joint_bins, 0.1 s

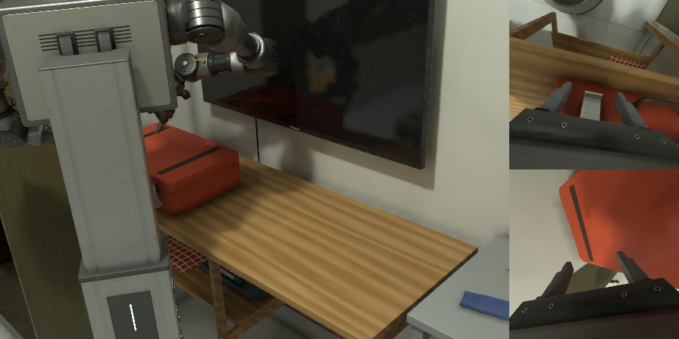R joints 54 33 -83 107 -33 -47 1, 543 -81 1006, 55 38 -74, -61 -43 -67, 80. L joints 39 11 -100 90 -26 -50 76, 340 -48 814, 24 -35 -91, 82 57 0, 80. Torso joints 939. Base. Camera -1388 -179 1727, 89 -11 -44, -16 -99 -7

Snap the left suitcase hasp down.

127 128 127 127 131 128 126 93 128 129 129 130 127 127 129 97 128 128 128 128
